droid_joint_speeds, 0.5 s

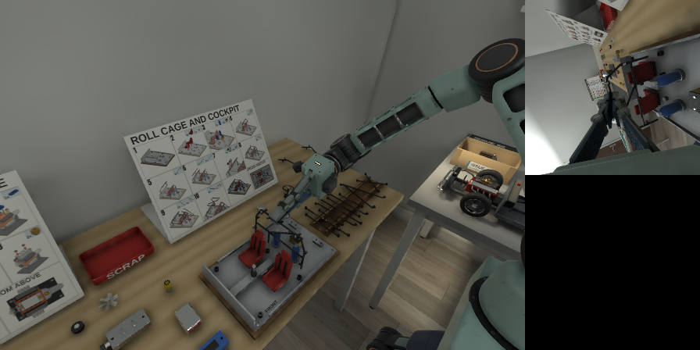R joints 57 65 44 103 30 63 -46, 467 79 146, -2 97 -26, 0 -26 -97, 3. Torso joints 343. Base. Camera 170 442 596, 57 -58 -59, -69 -72 4

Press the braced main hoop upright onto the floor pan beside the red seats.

[-0.02, 0.06, -0.03, -0.03, -0.01, -0.02, -0.03, 1.00, 0.000, 0.000, 0.000, 0.000]
